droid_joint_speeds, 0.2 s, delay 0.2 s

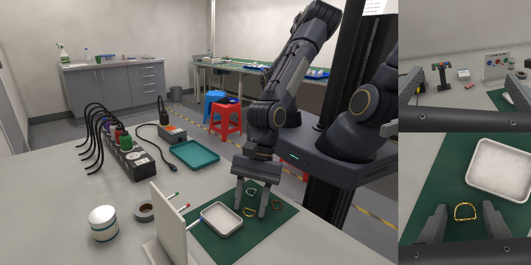R joints -70 72 -40 86 49 28 150, 461 205 19, 32 28 -91, 65 -76 0, 47. L joints 63 -9 -17 140 90 79 21, 308 404 255, 100 -6 -7, -6 -99 -12, 110. Torso joints 446. Camera 721 527 403, -35 -84 -42, -92 39 -2

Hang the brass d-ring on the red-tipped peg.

[0.02, 0.00, 0.02, -0.01, -0.01, 0.00, -0.04, 0.83, 0.00, 0.00, 0.00, 0.00, 0.00, 0.00, 0.00, 0.00, 0.000]
